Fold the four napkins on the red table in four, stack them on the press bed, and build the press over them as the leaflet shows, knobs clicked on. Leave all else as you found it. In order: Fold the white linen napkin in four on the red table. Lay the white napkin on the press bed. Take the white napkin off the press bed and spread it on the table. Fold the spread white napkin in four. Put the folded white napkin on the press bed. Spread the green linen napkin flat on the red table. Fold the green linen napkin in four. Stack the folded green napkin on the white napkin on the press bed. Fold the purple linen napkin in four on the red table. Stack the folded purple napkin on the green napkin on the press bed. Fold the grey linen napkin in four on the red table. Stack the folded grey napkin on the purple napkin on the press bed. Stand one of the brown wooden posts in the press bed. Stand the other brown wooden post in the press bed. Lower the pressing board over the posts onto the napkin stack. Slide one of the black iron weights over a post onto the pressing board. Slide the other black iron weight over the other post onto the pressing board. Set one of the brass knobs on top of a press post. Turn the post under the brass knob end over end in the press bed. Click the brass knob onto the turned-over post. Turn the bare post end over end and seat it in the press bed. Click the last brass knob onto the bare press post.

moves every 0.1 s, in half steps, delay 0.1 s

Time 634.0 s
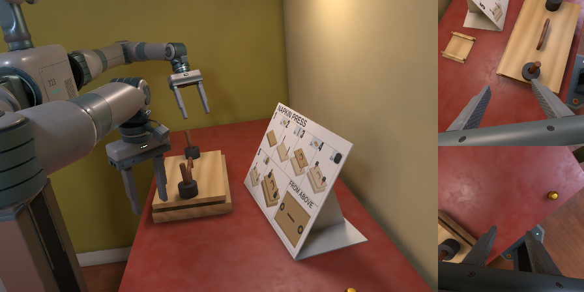C521 R446604422493600507425500434060e427533336 L468595577519588457411498455085e385532655

R473534414503494503500 L506500530483530489500
R475534422503494501500 L504500530483530489500
R478534429503494501500 L502500529482532491500
R480536435 L502500529481532494500
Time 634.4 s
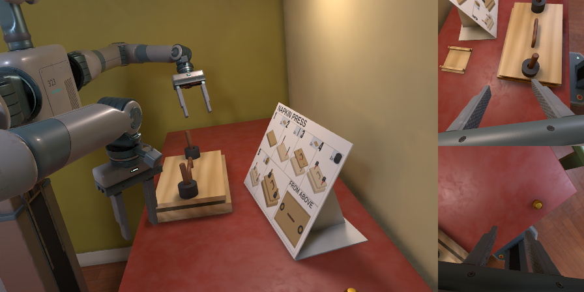C521 R442610408492599509428500431057e409535328 L469595582516582446404499471085e382533655

R481538439501496502500 L500502530480532496500
R482540443501496502500 L500504530478532497500
R484544446500496500500 L500504530478532497500
R483546451500496500500 L499504528478532497500
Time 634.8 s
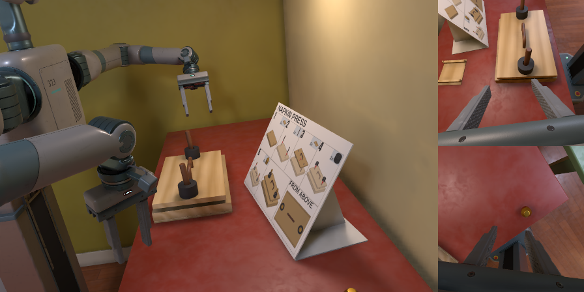C521 R440617399490599509429500429057e398536324 L469596587506575434401498490085e384534655

R486544458500496500500 L498504526478530497500
R487540462 L498504524480526496500
R490534472500498500500 L496504520484522497500
R491526480500498500500 L497502516489516498500
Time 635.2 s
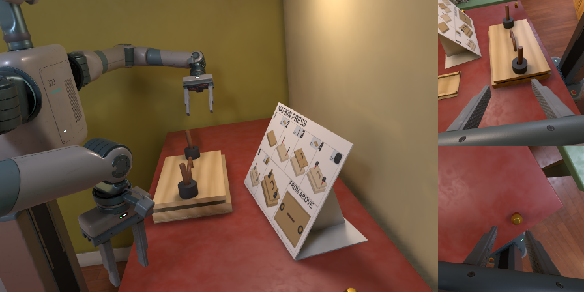C521 R438624392490599509431500428057e391537323 L469597591496566425400500506085e389535654

R494516489 L497500510494510500500
hold
R497502497
hold
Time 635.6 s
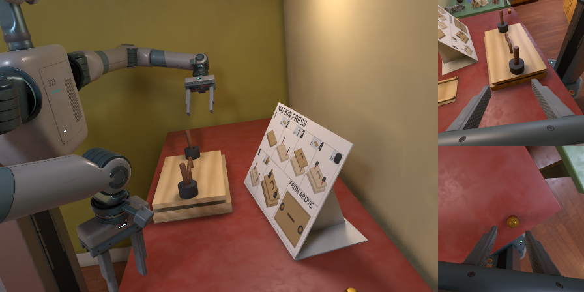C521 R437626391490599509431500427057e390537323 L469597592492564423401500510085e391536654

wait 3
R500498500
hold
hold
R498508501500500500497
R498518501500500500496
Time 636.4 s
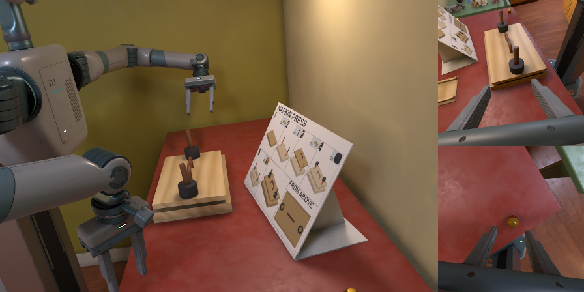C521 R437626391490599509431500427057e391537323 L469597592492564424401500510085e391536654

R497532499
R499542498500498500500
R499548498
R499550498
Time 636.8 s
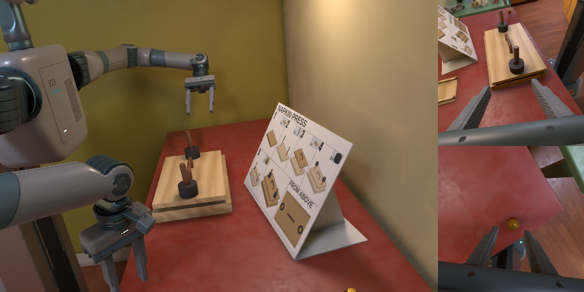C521 R437632391490599509432500427053e393538323 L469597592492564424401500510085e391536654

R499548498
R498544501500500500497
R498534501
R498526501
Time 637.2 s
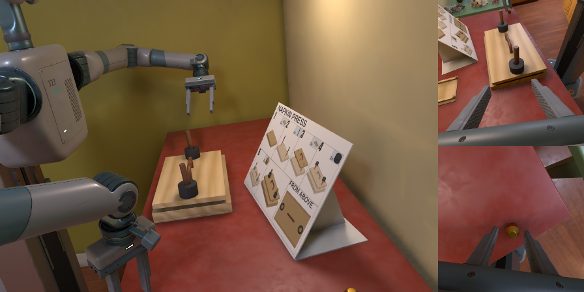C521 R437640391489599509432499427050e395541324 L469597592492564424401500510085e391536654

hold
R497506499
hold
hold
